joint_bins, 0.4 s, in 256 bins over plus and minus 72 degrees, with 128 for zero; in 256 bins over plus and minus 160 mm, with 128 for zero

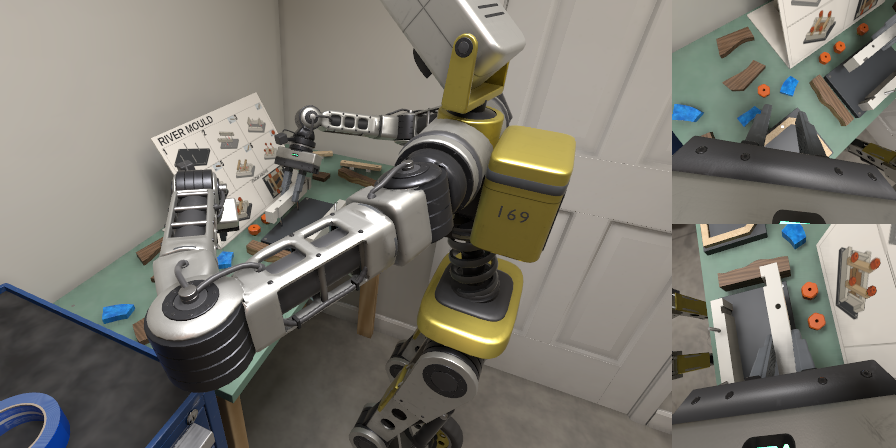R joints 55 37 -56 92 -92 80 -50, 468 -90 84, -4 54 -84, 100 8 0, 22. L joints 73 73 -77 121 -98 54 3, 448 213 147, 41 -42 -81, -71 -70 0, 35. Torso joints 454. Base. Camera -71 671 614, 39 -74 -55, -88 -48 2

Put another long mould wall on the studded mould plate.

126 128 127 126 126 125 126 0 128 128 128 128 128 128 128 80 128 128 128 128
